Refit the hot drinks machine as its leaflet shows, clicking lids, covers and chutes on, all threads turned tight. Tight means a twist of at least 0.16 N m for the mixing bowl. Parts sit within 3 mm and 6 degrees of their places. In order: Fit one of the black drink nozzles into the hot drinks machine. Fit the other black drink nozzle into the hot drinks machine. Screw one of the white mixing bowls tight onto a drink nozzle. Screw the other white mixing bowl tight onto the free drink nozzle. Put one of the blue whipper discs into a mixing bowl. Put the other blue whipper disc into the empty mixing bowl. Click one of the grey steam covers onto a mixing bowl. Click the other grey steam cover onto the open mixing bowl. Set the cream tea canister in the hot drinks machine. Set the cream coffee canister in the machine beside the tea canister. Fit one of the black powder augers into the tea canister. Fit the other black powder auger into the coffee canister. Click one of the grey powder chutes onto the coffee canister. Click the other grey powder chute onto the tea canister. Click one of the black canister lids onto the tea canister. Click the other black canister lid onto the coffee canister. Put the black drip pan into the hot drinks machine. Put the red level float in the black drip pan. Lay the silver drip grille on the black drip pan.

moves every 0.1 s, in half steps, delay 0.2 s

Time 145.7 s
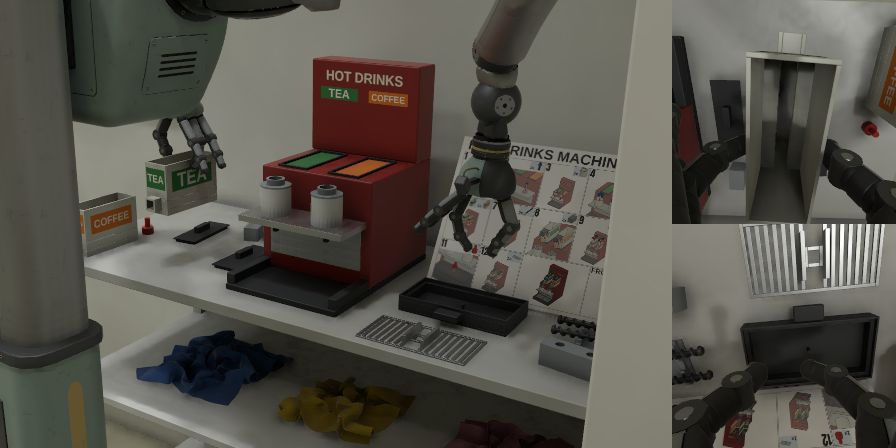C517 R559606561496600499416498554025t500478645i523603629m500521646r477603629e560492500 L426587644500600500418500557050t500535645i523417643m500467646r477414642e356490638

L594412485500498500500i500505502r500505503e598422491
L605424483500498500500e604446489
L611438481500498500500e613448480
L616450480500498500500e621454471
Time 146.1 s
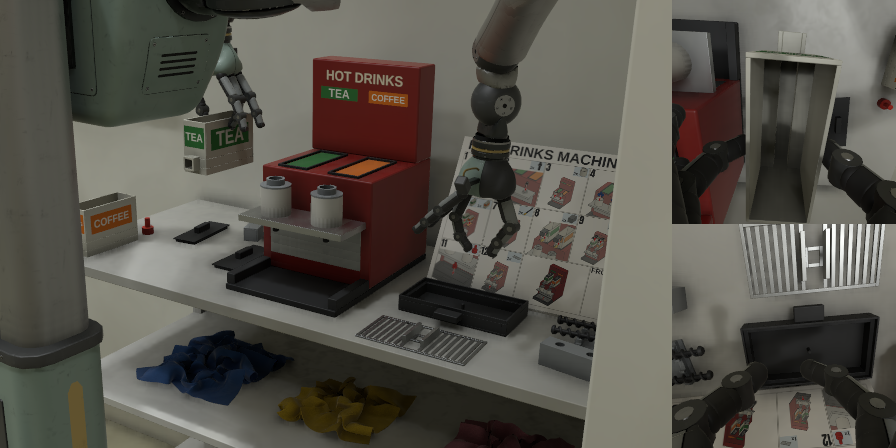C517 R559606561497600499416498554025t500478645i523603629m500521646r477603629e560492500 L449565641500600500417500555050t500535645i523421645m500467646r477418644e379469637

L621458481500498500500e621474468
L622474478e622496466
L617488479502498499500e618508461
L585506486502498499500e589516468
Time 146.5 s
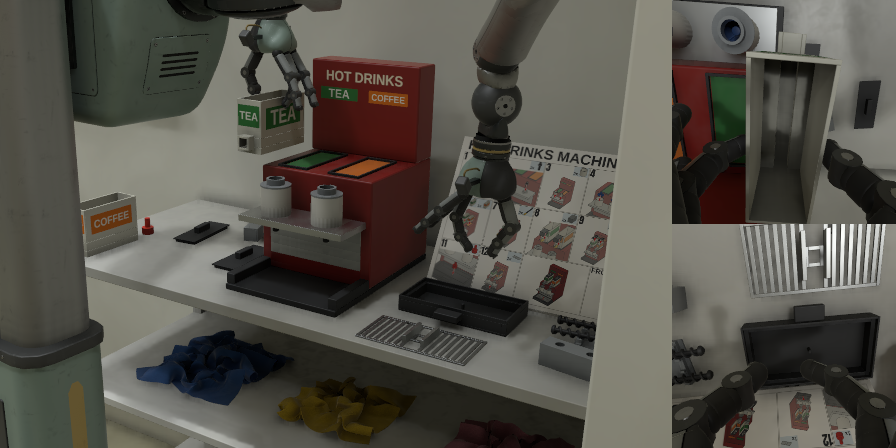C517 R559606561496600499416497554025t500478645i523603629m500521646r477603629e560492500 L473557638499600500416499554050t500535645i523422645m500467646r477419644e398463633

L548516491e556520481
L516512498e527514492
Le509506498
L493498500
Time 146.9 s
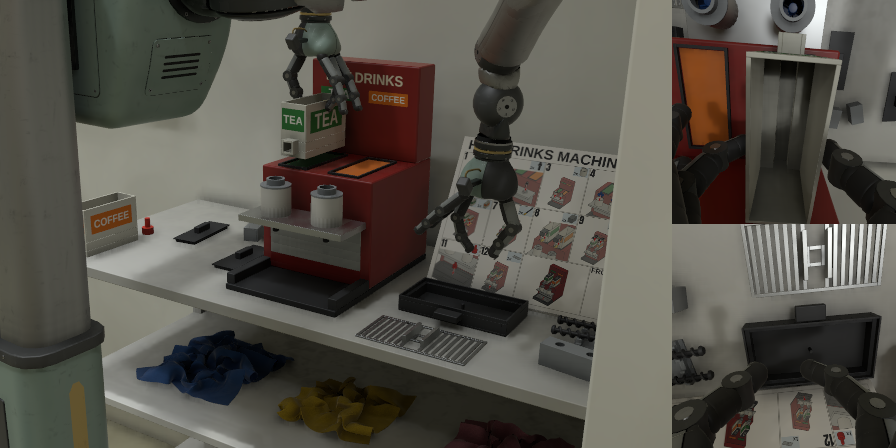C517 R559606561496600499416497554025t500478645i523603629m500521646r477603629e560492499 L490559635499600500415499553050t500535645i523422645m500467646r477419644e418465626

hold
hold
hold
hold
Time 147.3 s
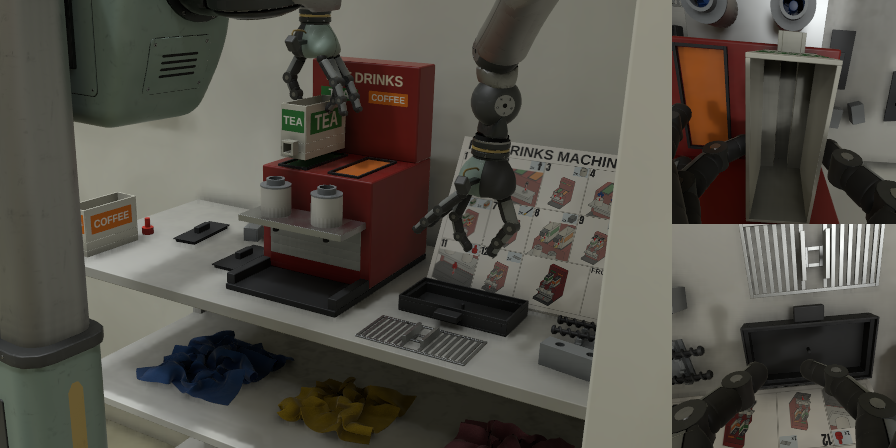C517 R559606561496600499416497554025t500478645i523603629m500521646r477603629e560492499 L489559635499600500415499553050t500535645i523422645m500467646r477419644e418466626

L494498499
hold
hold
hold
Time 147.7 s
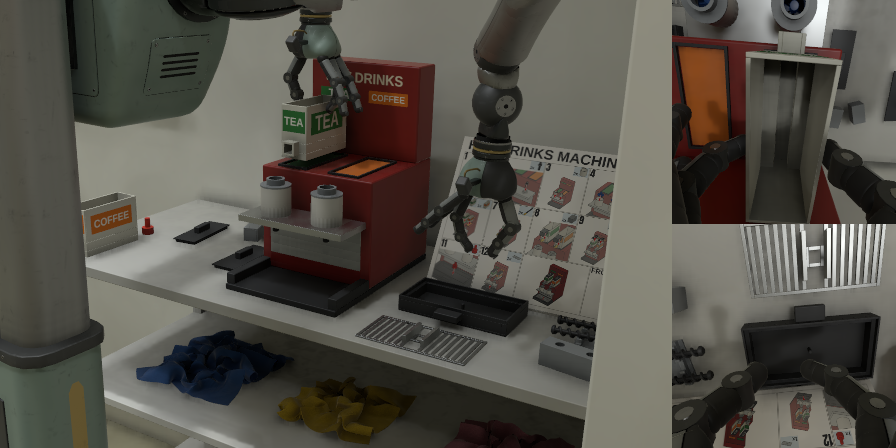C517 R559606561496600499416497554025t500478645i523603629m500521646r477603629e560492499 L490559635499600500415499553050t500535645i523422645m500467646r477419644e418466626

L492500506486498495500
L488506511477498492500
L487512510484498495500
L492512503
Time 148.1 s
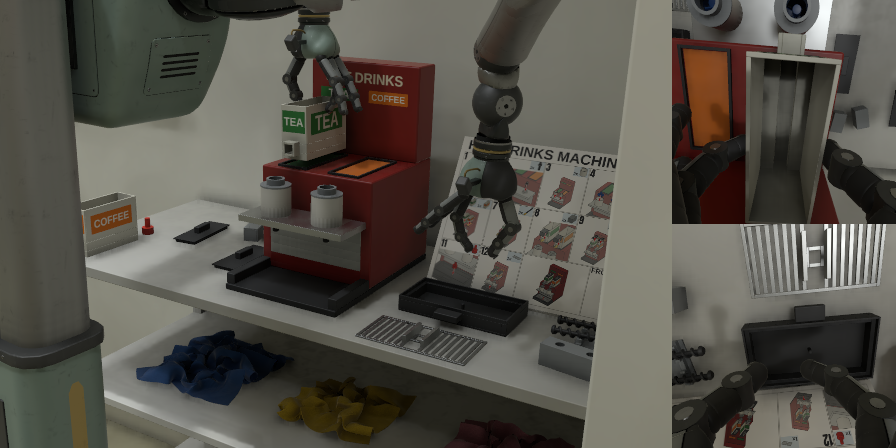C517 R559606561496600499416497554025t500478645i523603629m500521646r477603629e560492499 L489560636501600494415504552050t500535645i523422645m500467646r477419644e417467627

L494506499
L493500500
L493496500501500502500
L496498501504500505500
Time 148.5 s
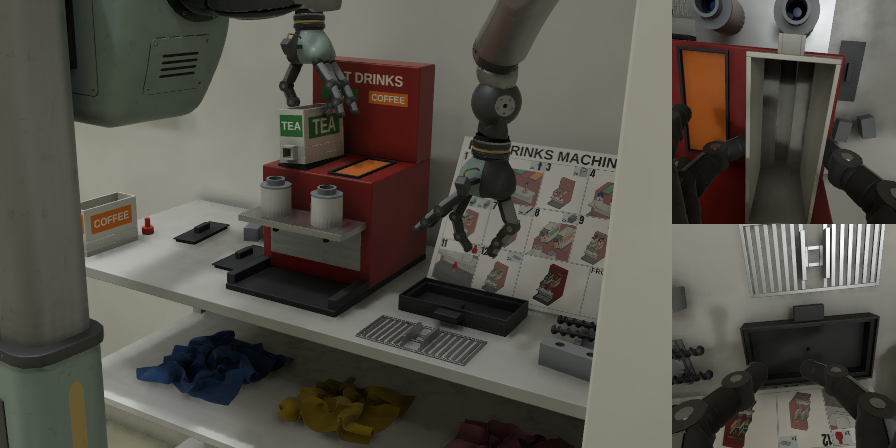C517 R559606561496600499416497554025t500478645i523603629m500521646r477603629e560492499 L488562637503599489415508552050t500535645i523422645m500467646r477419644e414470630

L504500499506500508500
L512500499507500510500
L510500500
L505500504504500502500
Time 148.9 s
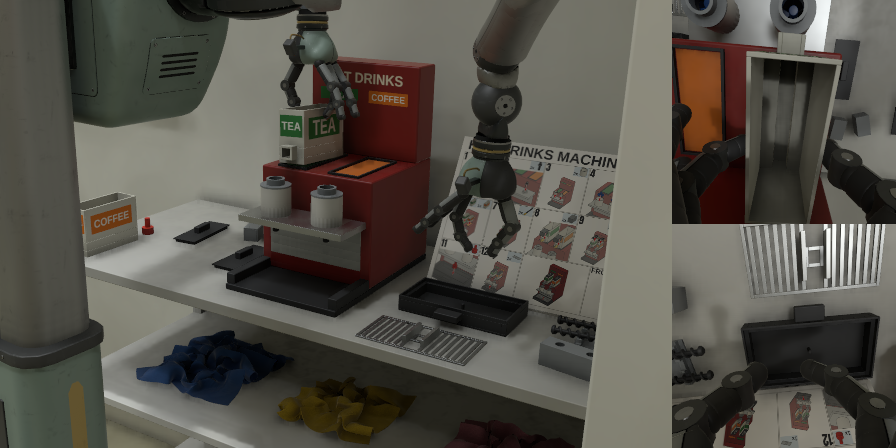C517 R559606561496600499416497554025t500478645i523603629m500521646r477603629e560492499 L489563637498600493415502552050t500535645i523422645m500467646r477419644e420469627

L498502501504500499500
L493504498505500496500
L494506495506500495500
L494506495506500495500
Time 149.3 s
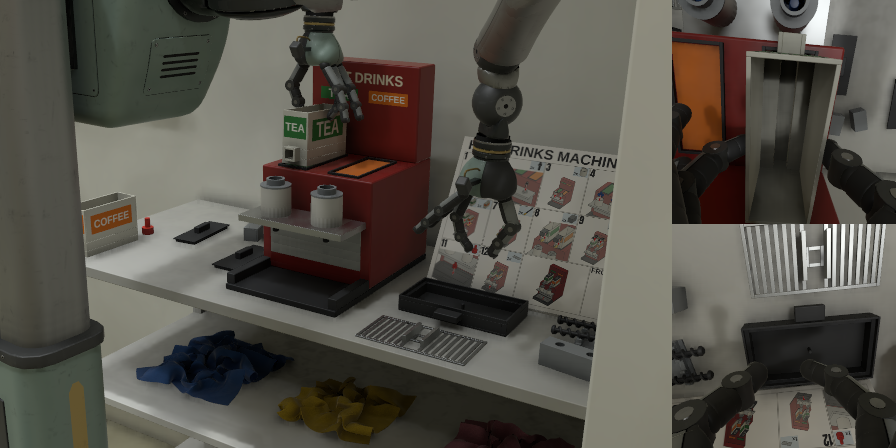C517 R559606561496600499416497554025t500478645i523603629m500521646r477603629e560492499 L490563637498600496415500552050t500535645i523422645m500467646r477419644e420469626

hold
hold
hold
Lt500491498m500513497
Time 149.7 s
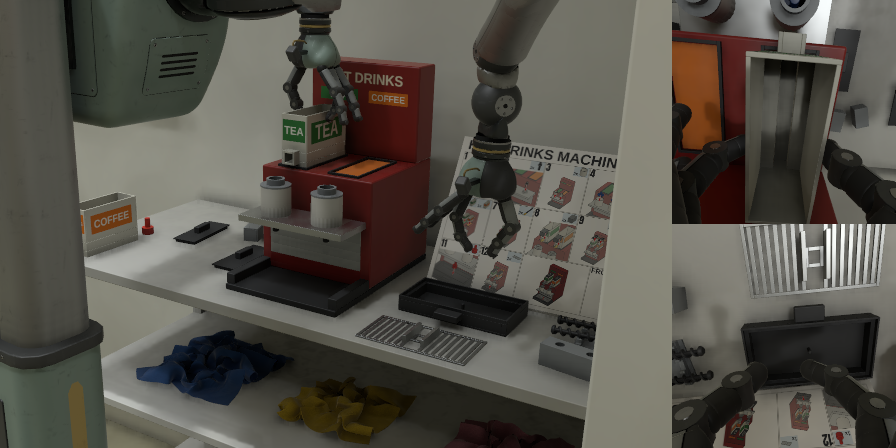C517 R559606561496600499416497554025t500478645i523603629m500521646r477603629e560492500 L490564637500600499415500552050t500535645i523422645m500467646r477419644e419469627

L496498498t500499500m500501500
Lt500501500m500499500
Lt500501500
Lt500501500m500499500
Lt500501500
Lt500505500m500496500
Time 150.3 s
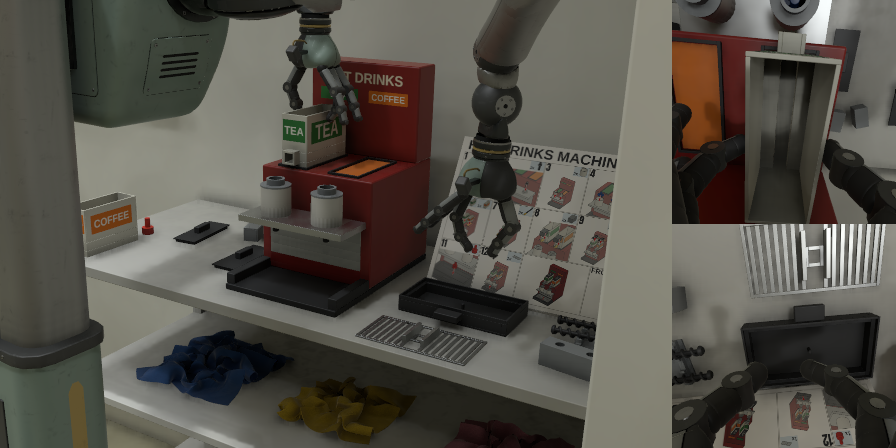C517 R559606561496600499416497554025t500478645i523603629m500521646r477603629e560492499 L489564637500600499415500552055t500537645i523422645m500465647r477419644e418469627

Lt500505500
Lm500497500
Lt500501500i500488494r500490494
Li500486492r500484490
Li500483490r500484489
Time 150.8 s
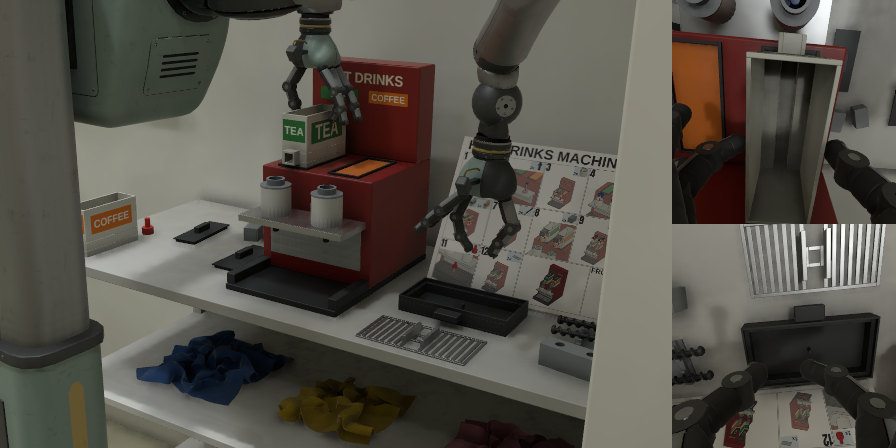C517 R559606561496600499416497554025t500478645i523603629m500521646r477603629e560492499 L490564637500600499415500552062t500541645i523422645m500462646r477419644e418469627

Li500485490r500488490
Li500488492r500495496
Li500493494r500493493
Li500497497
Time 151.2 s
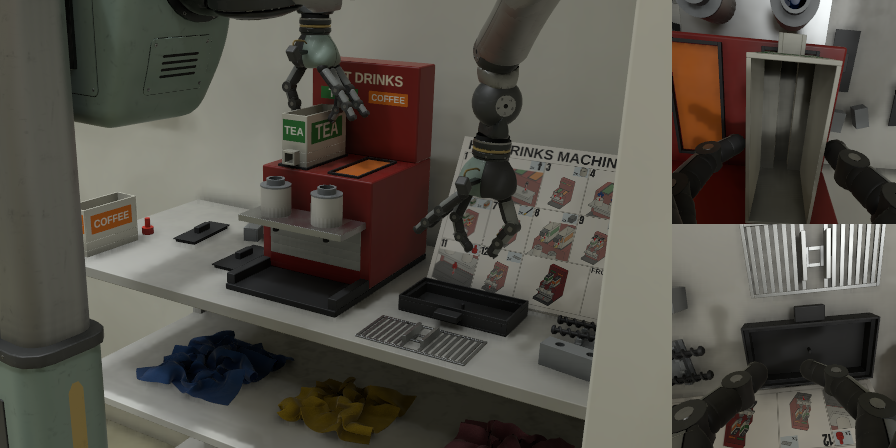C517 R559606561496600499416497554025t500478645i523603629m500521646r477603629e560492499 L489564637500600499415500552062t500541645i523403634m500461646r477404635e418469627

Li500497497r500496496
L496498501r500496496
Li500496496
Li500496496r500496496
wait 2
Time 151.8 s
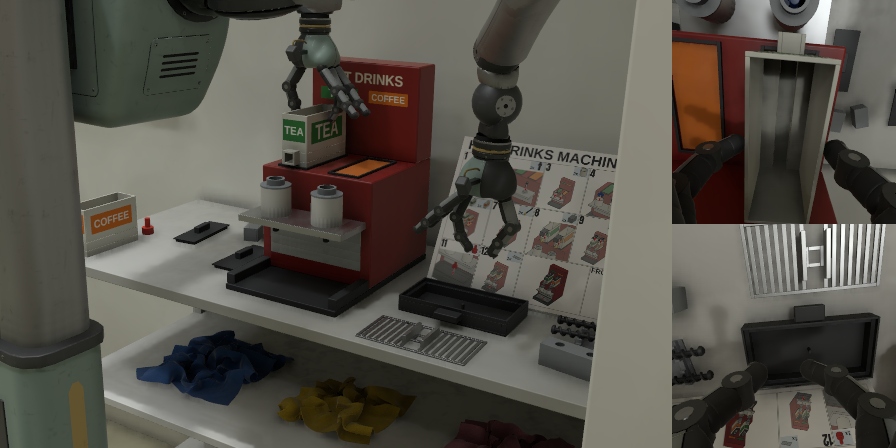C517 R559606561496600499416497554025t500478645i523603629m500521646r477603629e560492499 L489564637500600499415500552062t500541645i523400632m500461646r477402633e418469627

L496468501
L494434505t500502500m500498500r500496496
L486416521t500503500m500497500e493442478
L472422536m500497500e486440478
L437464540500502500500e455468507
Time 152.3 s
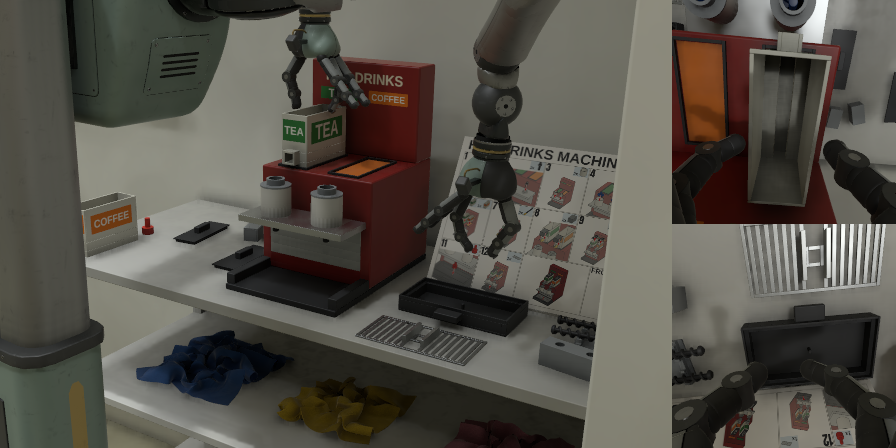C517 R559606561496600499416497554025t500478645i523603629m500521646r477603629e560492499 L489555638500600498415501552063t500541645i523400632m500461646r477402633e416461625

L403512538r500496496e422500533
L383538538e407512540
L381542535e403524538
L384542530
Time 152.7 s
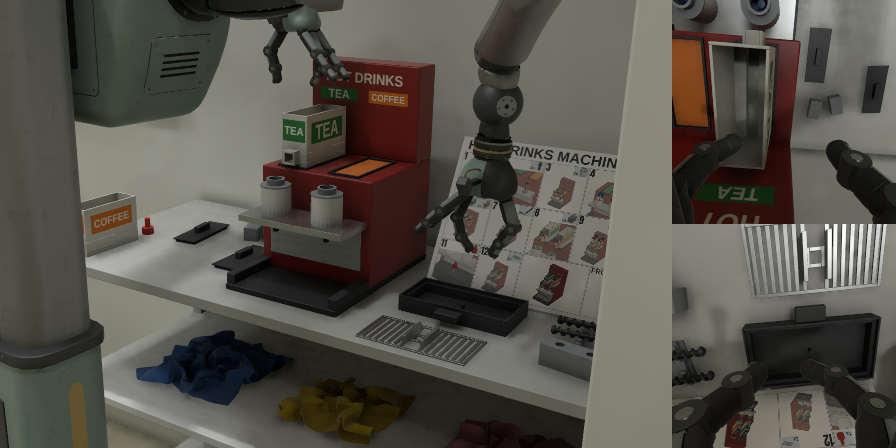C517 R559606561496600499416497554025t500478645i523603629m500521646r477603629e560492500 L477549645500600499415500553067t500543645i523400632m500459646r477402633e406457628

L386544528501502502500r500496496
L388544527
L389544526
L385550524500500500500
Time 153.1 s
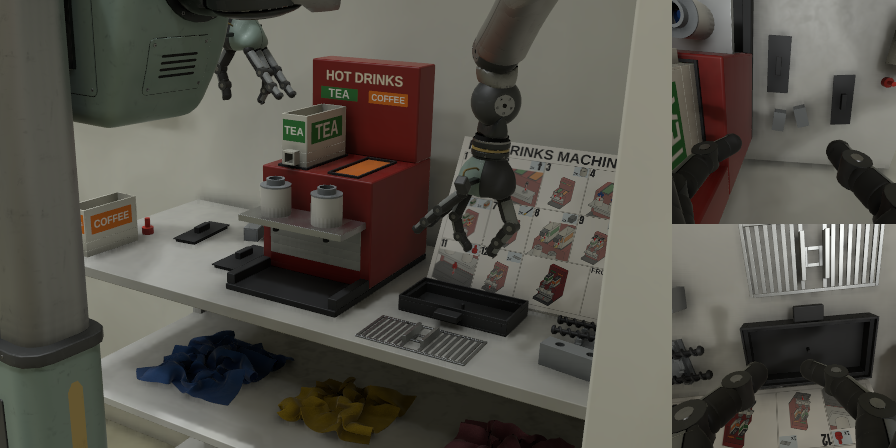C517 R559606561496600499416497554025t500478645i523603629m500521646r477603629e560492499 L451559653500600499415500553067t500543645i523400632m500459646r477403634e383463635

L387554520500502500500
L391560515r500496497e414556499
L394564510e415560494
L395566507e419556486
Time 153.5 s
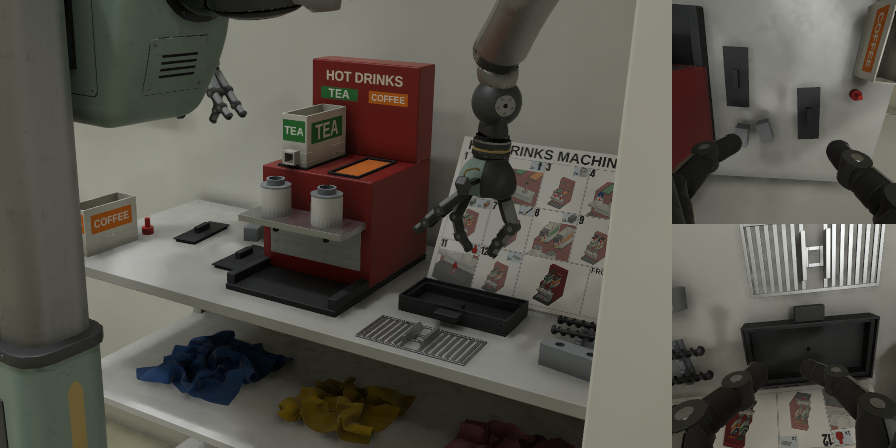C517 R559606561496600499416497554025t500478645i523603629m500521646r477603629e560492499 L427570658500600499416501554067t500543645i523400632m500459646r477403634e362470636

L396566506503502500500r500496496e419558479
L398568504e426562475
L397568503r500496497e433558471
L398566504e437552467
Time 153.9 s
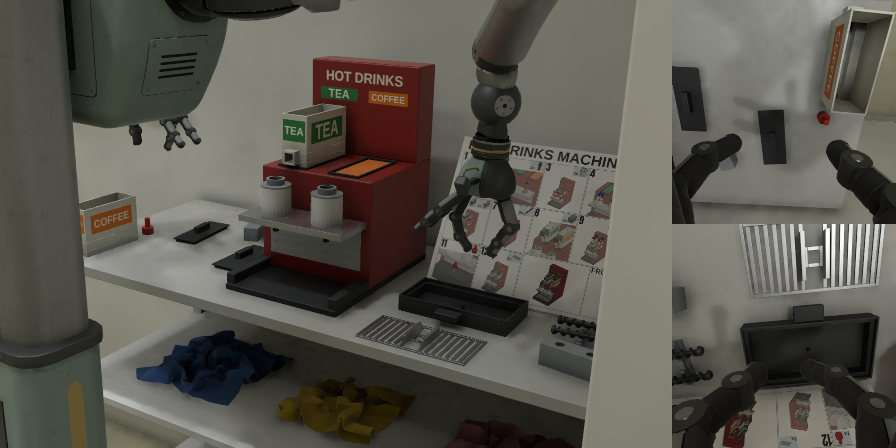C517 R559606561496600499416497554025t500478645i523603629m500521646r477603629e560492500 L401587660500600499417500555067t500543645i523400632m500459646r477400632e338487630

L405566504e446546468
L436560501r500499499e474530482
L467550500e498520497
L492528499
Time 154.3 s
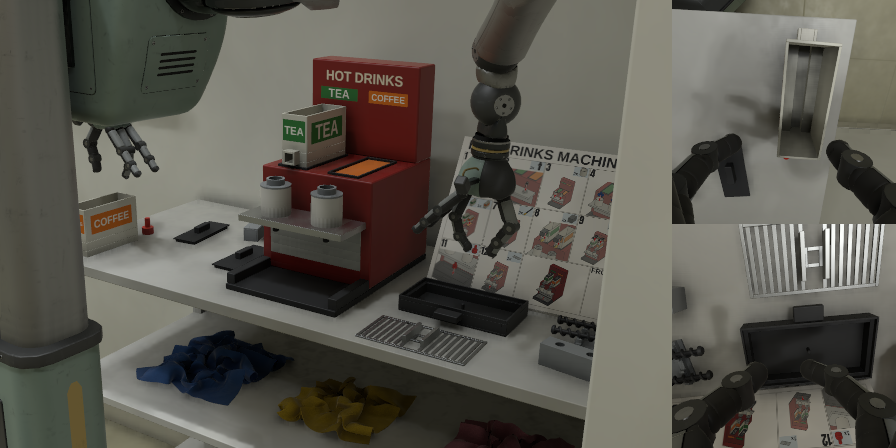C517 R559606561497600499416498554025t500478645i523603629m500521646r477603629e560492500 L382600661500600499417500555067t500543645i523400632m500459646r477398629e327495624

hold
hold
L499496496500502500500
hold
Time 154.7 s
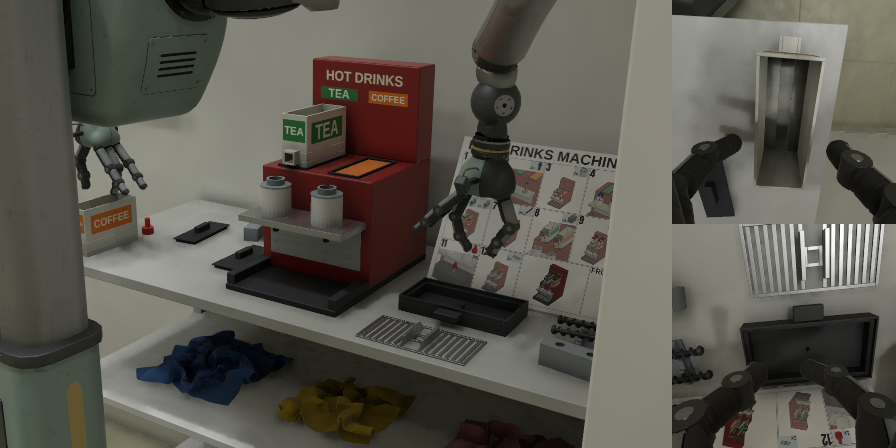C517 R559606562497600499416498554025t500478645i523603629m500521646r477603629e560492500 L378608661500600499417500555067t500543645i523400632m500459646r477398629e326498623

L499498498
L500502500
L502518499
L500534497t500498500i500497497m500502500
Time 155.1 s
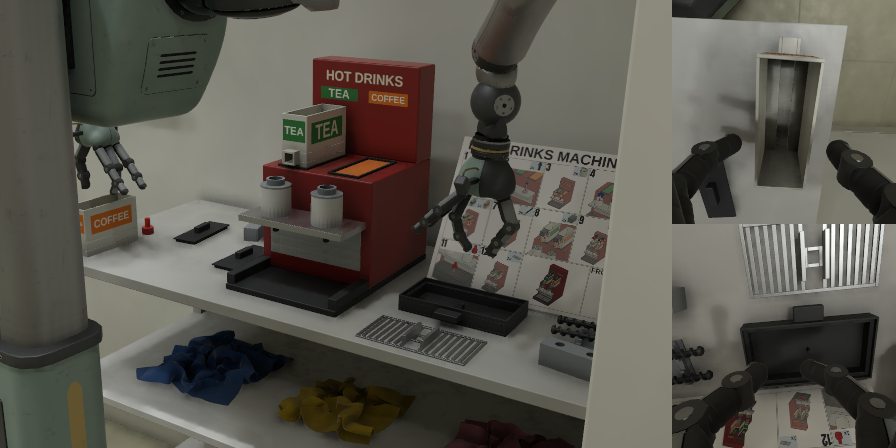C517 R559606561497600499416498554025t500478645i523603629m500521646r477603629e560492500 L377608661500600499417500556067t500543645i523400632m500459646r477398629e326498623

L500542497t500495500m500505500
L500540500t500491500m500509500
L499524498t500493500m500506500
Li500497498m500507499r500501501
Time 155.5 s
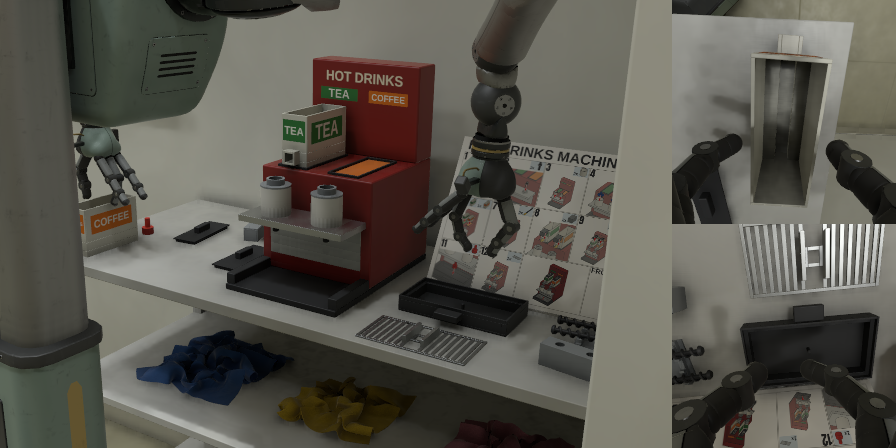C517 R559606561497600499416498554025t500478645i523603629m500521646r477603629e560492500 L378614661499600499417500556065t500542645i523401632m500460646r477398629e329499625

Lt500491498i500500499m500515497r500505504
Lt500485497i500503503m500524494r500506505
Lt500484497i500506505m500524494r500506505
Lt500482496i500506505m500525493r500506505
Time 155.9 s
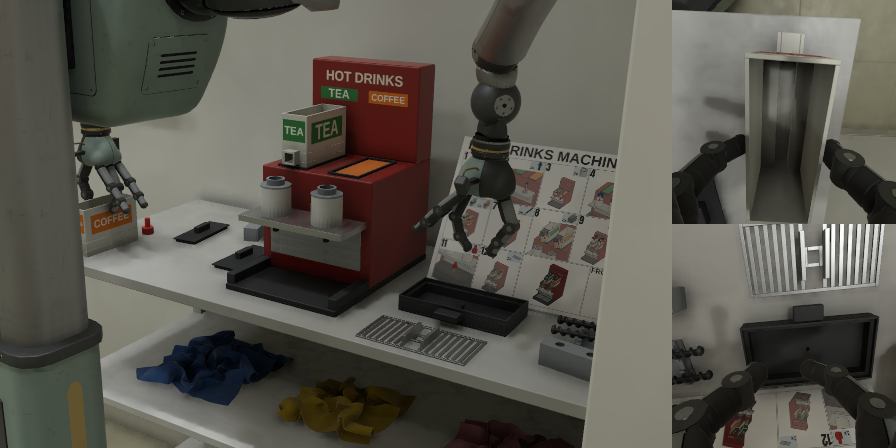C517 R559606561497600499416498554025t500478645i523603629m500521646r477603629e560492500 L378618661500600499417500556053t500537645i523400632m500466646r477399630e330500626

Li500506505r500506505
Li500506504r500507505
Li500506504r500506504
hold
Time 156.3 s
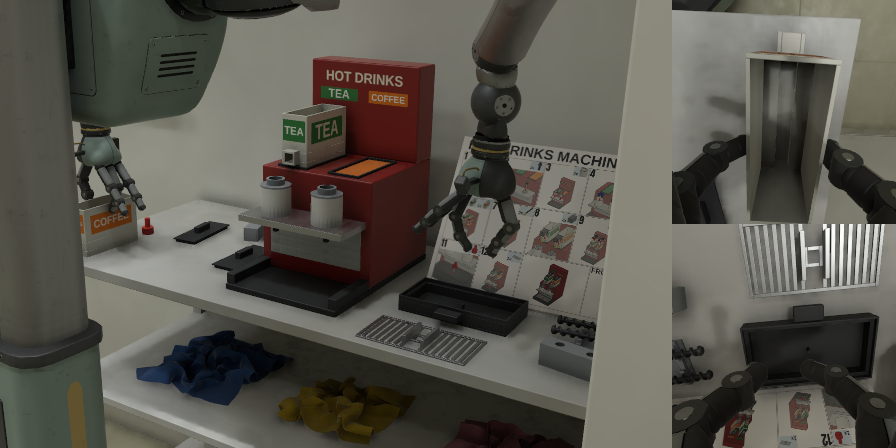C517 R559606561497600499416498554025t500478645i523603629m500521646r477603629e560492500 L378618661500600499417500556050t500535645i523406637m500468646r477406636e330500626

L502496496i500505503r500504502
L505496496r500504502
hold
Li500503501r500505502
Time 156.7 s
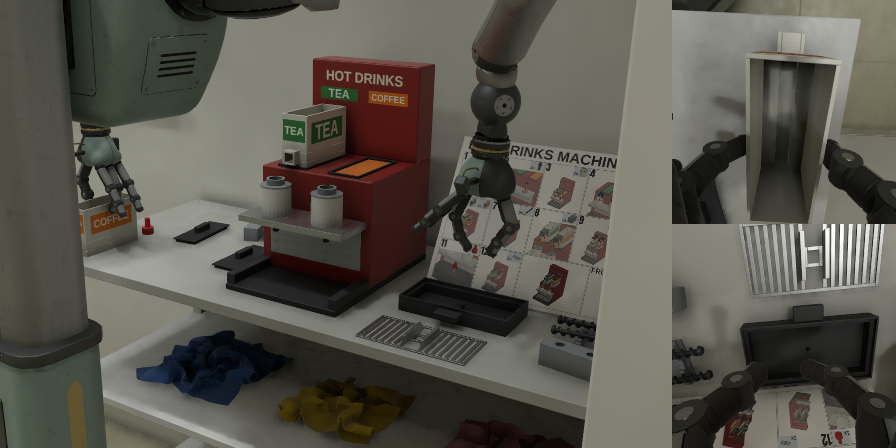C517 R559606561497600499416498554025t500478645i523603629m500521646r477603629e560492500 L378618661500600499417500556050t500535645i523413641m500468646r477413641e330500626

hold
Li500503501r500505502
L500484497i500504502r500504502
L506458495i500505502
L520432490
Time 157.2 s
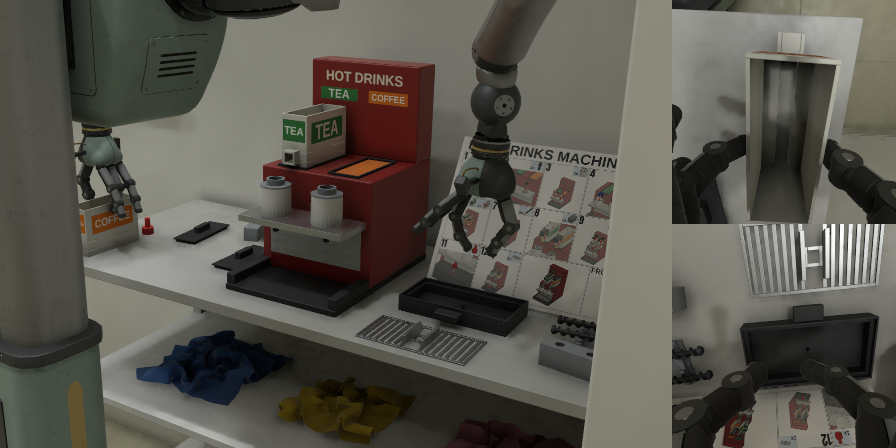C517 R559606561497600499416498554025t500478645i523603629m500521646r477603629e560492500 L378618661500600499417500556050t500535645i523417643m500468646r477419643e330500626

L545418476
L566412465500498500500
L580410460
L584408459
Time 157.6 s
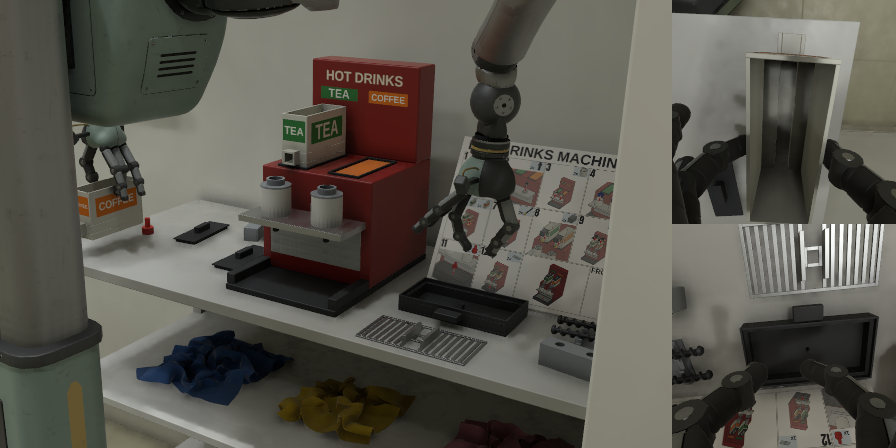C517 R558605561497600499416498554025t500478645i523603629m500521646r477603629e560492500 L383605659500600500417500556050t500535645i523422645m500468646r477422645e328498625

L586408458e550462530
L583410457e563442530
L585408456e570424527
L583408457e573420520
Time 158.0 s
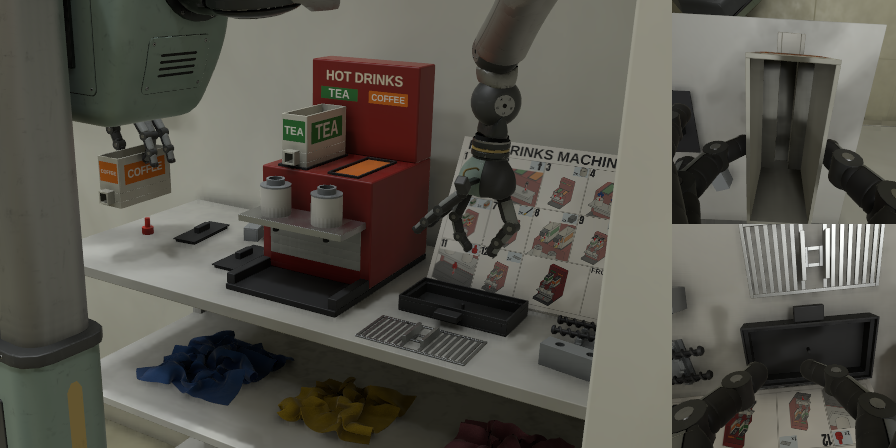C517 R559606561496600499416498554025t500478645i523603629m500521646r477603629e560492500 L401586651500600500417500555050t500535645i523422645m500468646r477422645e335492629

L583408457500498500500e578410511
L580412457e578416504
L583408457e581416494
L583410457e583420487
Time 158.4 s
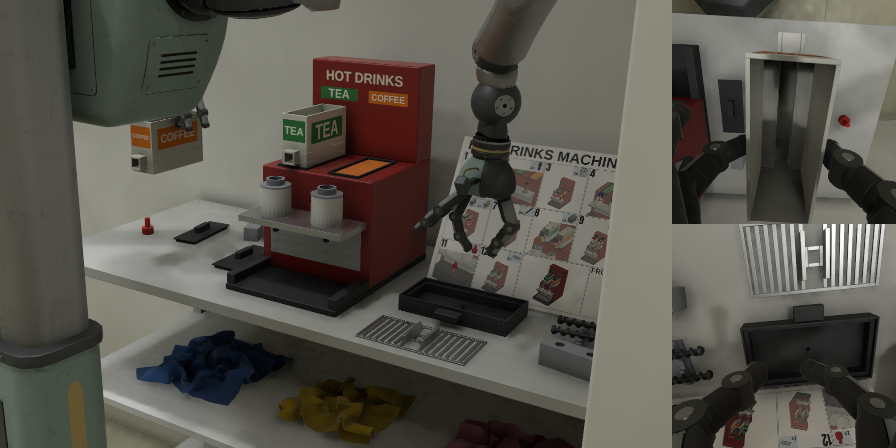C517 R559606561497600499416498554025t500478645i523603629m500521646r477603629e560492500 L420567642500600500416499555050t500535645i523422645m500468646r477422645e350474633

L586410458e583416477
L591418459e588428474
L597428459e595446476
L606440458e602446466
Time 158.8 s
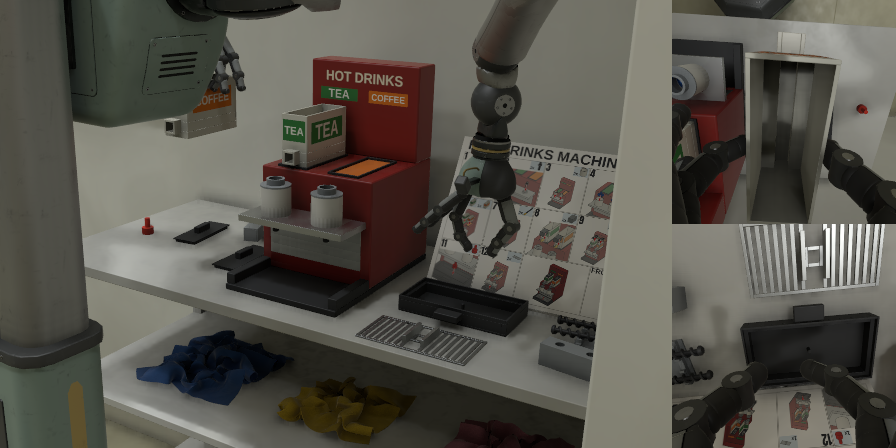C517 R559606561497600499416498554025t500478645i523603629m500521646r477603629e560492500 L438547634500600500416499554050t500535645i523422645m500468646r477422645e367456630

L610454460500498500500e608454461
L611462461e611472461
L614468462e611488461
L615478463e615498456
